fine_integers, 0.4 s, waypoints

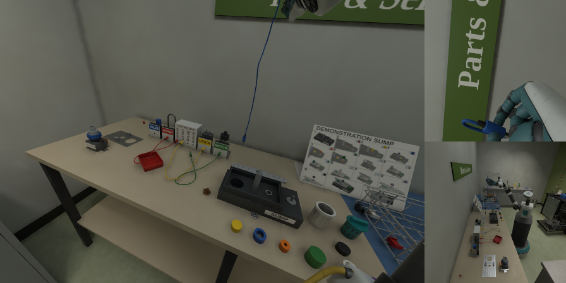R 443 -581 694, 88 -16 45, -5 -97 -25, 0, tips 19 36 105, 19 58 107, 7 45 63, -10 43 56, -22 41 51. Base. Head -43 20. Camera 152 -69 464, 61 -64 -46, -67 -73 12
44316,-58149,69376,-15546,3668,-26028,4,1864,3639,10526,1878,5802,10708,652,4485,6278,-998,4261,5610,-2161,4148,5136,0,0,0,-7508,3477

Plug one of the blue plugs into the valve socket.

44464,-58284,69376,-15631,3731,-26130,0,2094,5759,9057,2352,3548,9067,652,4436,6342,-1010,4285,5576,-2087,4038,5265,9156,5107,29,-7516,3482
